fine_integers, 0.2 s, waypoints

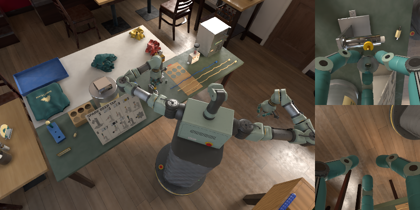R 318 -408 266, 0 0 -100, 0 100 0, 31, tips 0 -24 147, 20 12 147, -20 12 146. L 365 421 246, 0 0 -100, -22 -97 0, 26, tips 0 22 146, 18 -10 146, -18 -10 146. Base. Camera -533 151 1385, 52 14 -85, 30 -95 3
31842,-40794,26550,-33,-31366,1,3073,0,-2367,14671,2012,1165,14660,-1998,1174,14636,36456,42084,24642,31210,-3513,21,2620,0,2210,14599,1826,-1007,14618,-1762,-1020,14626,0,0,0

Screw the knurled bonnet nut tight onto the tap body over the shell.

31763,-40805,26590,-39,-31381,-2,3064,0,-2300,14641,2062,1133,14645,-2064,1220,14646,36191,42180,24336,31130,-3504,64,1118,0,710,13899,-74,-7,13618,192,-71,13542,-33,-4,-1
